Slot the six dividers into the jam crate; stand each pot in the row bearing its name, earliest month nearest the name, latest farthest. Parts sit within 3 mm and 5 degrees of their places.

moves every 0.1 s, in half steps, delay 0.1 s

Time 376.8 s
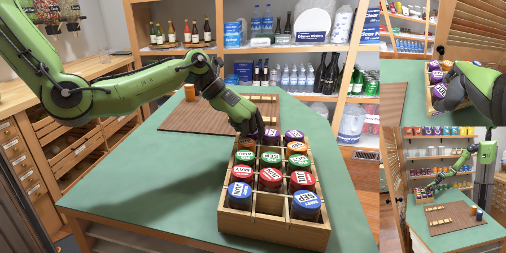C527 R535577388527594521566498425036t515511624i515581625m507543569r490541562e439538361

R483454550500488500500m500500503r500500502
R475476573498474502500
R468494587498464502500
R467500596498460502500
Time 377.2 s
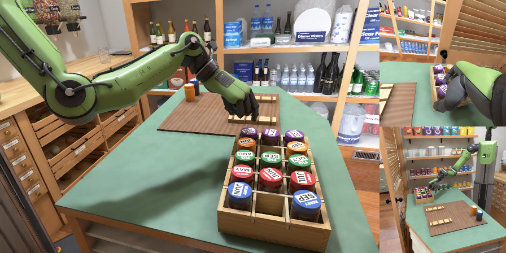C527 R532568397525594523572498430035t515512624i515581625m507543574r490540565e440539364

R467504598498460502500
R467504598498460502500
R467504600496460502500
R465504602496460502500
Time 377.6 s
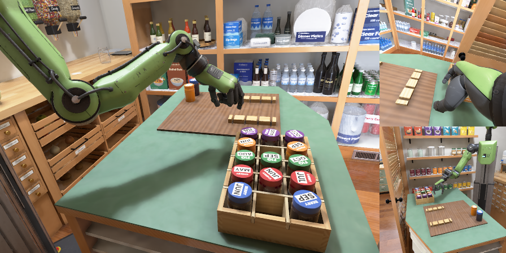C527 R525568417516595527588498453035t515512624i515581625m507543574r490540566e436544373

R465502602496460502500
R465504602496460502500
R466504604496460500500
R464504604498460500500
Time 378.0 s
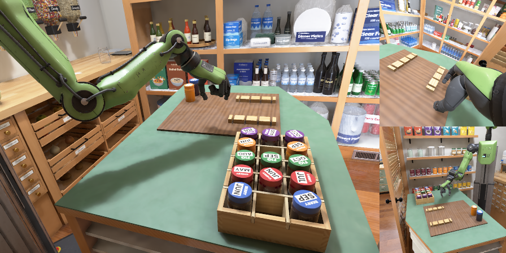C527 R518569437507596527598499481035t515512624i515581625m507543574r490540566e433547387

R464502604496460500500
R464502606496460500500
R462504608496460500500
R460504608496460500500
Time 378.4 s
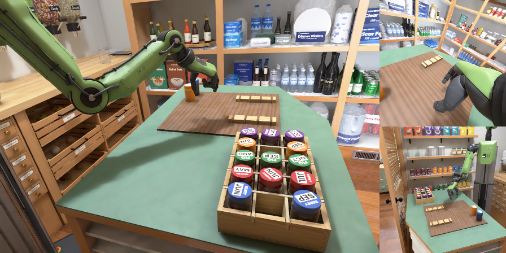C527 R510569459499597525600499510035t515512624i515581625m507543574r490540566e430548402

R460502608496460500500
R460502610498462500500
R460504610498464500500
R464502604498466498500
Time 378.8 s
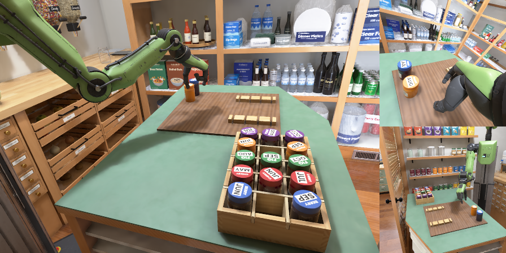C527 R502570481492597521593500537035t515512624i515581625m507543574r490540566e428545418

R470502581498474498500
R479500556500482498500
R487500527
hold
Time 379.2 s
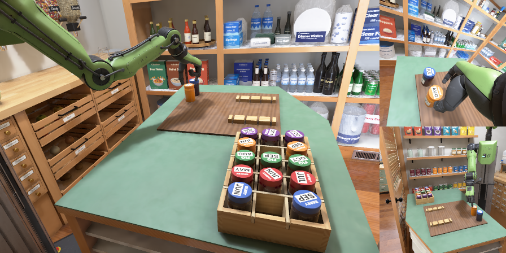C527 R496571498489598517583500555035t515512624i515581625m507543574r490540566e427540429

hold
R500500502500500500500
hold
hold
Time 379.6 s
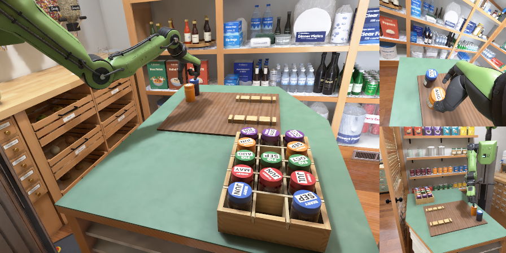C527 R496571499489598518583499556035t515512624i515581625m507543574r490540566e427539430

R498520498
R498538498
R498544498500502502500
R500534500
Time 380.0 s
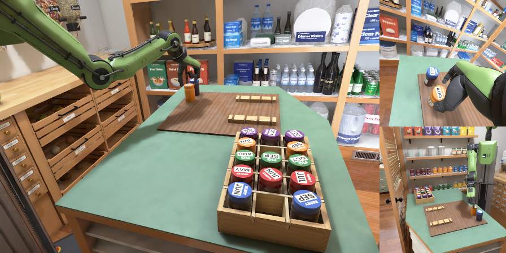C527 R495575499489598517583500556035t515512624i515581625m507543574r490540566e426540429

R500520500
hold
hold
R500500498500500500500t500504500i500496500
